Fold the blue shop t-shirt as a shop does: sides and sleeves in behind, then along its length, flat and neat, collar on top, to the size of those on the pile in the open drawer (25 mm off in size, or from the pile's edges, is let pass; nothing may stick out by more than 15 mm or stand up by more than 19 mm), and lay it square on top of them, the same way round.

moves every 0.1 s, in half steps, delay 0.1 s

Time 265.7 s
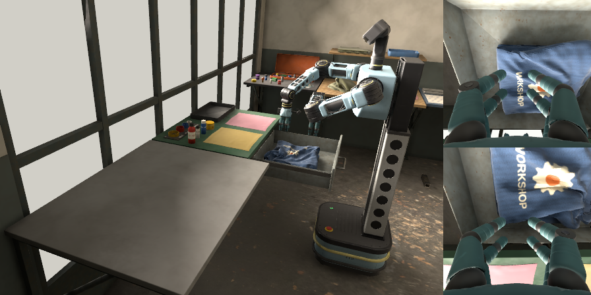C524 R603688756500600500462500407034t519475631i519525631m481525631r481475631e662600792 L644688739500600500462500407034t519525631i519475631m481475631r481525631e622632666

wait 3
L501500496
R501498496
hold
hold
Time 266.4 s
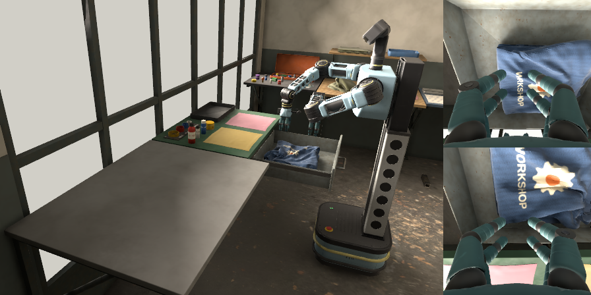C524 R602688756500600500462500407034t519475631i519525631m481525631r481475631e662600792 L644688739500600500462500407034t519525631i519475631m481475631r481525631e622632666

R501498498
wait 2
R501502498 L501502498
R501516498e498520499 L501516498e500516500
R501534498e498538499 L501534498e500534500
R501552498e499556497 L501554498e500550500
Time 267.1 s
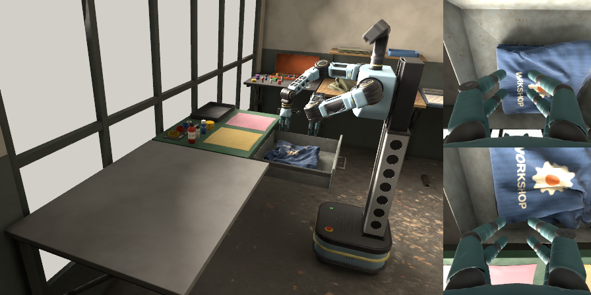C524 R602689756500600500462500407034t519475631i519525631m481525631r481475631e662602792 L644689739500600500462500407034t519525631i519475631m481475631r481525631e622634666

R501562498e498562496 L501564498e500558500
R501566498e498566496 L501566498e501562498
R501560498e499562497 L501560498e500560500
R501552498e500558500 L501552498e500558500
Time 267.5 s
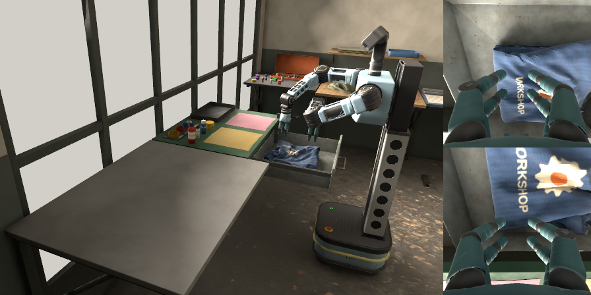C524 R602699756500600500462500407034t519475631i519525631m481525631r481475631e661612792 L644699739500600500462500407034t519525631i519475631m481475631r481525631e622643666

R501538498e500548500 L501538498e497548501
L501522498
hold
hold
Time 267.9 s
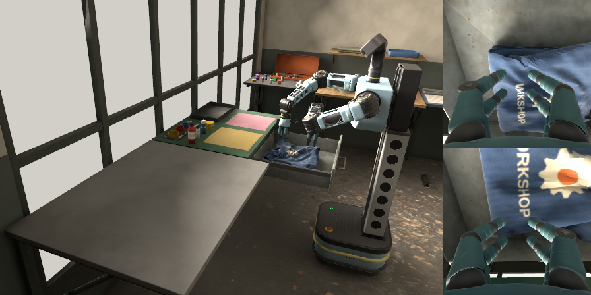C524 R602705756500600500462500407034t519475631i519525631m481525631r481475631e662617792 L644705739500600500462500407034t519525631i519475631m481475631r481525631e622649666

hold
R503508499 L501508498
R503516499 L503516499
R502522501 L503522499
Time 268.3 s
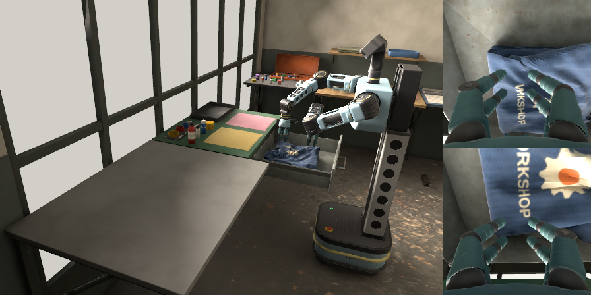C524 R602706756500600500462500407034t519475631i519525631m481525631r481475631e662618792 L644706739500600500462500407034t519525631i519475631m481475631r481525631e622649666

R502526501 L503526502
R502528504 L505526503
R504528508 L507528504
R505528511 L509528508
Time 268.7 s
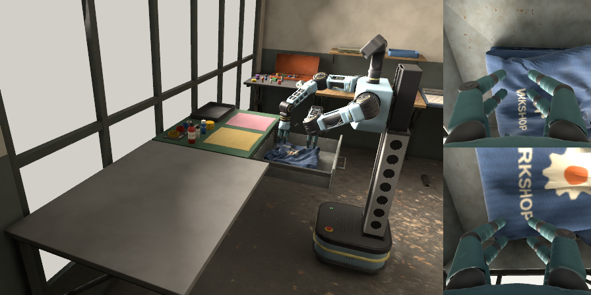C524 R603710756500600500463500407034t519475631i519525631m481525631r481475631e661620791 L645710739500600500462500407034t519525631i519475631m481475631r481525631e623651666

R505526513 L508526510
R504524515 L509524511
R503522517 L511522512
R503518517 L513520513501500498500
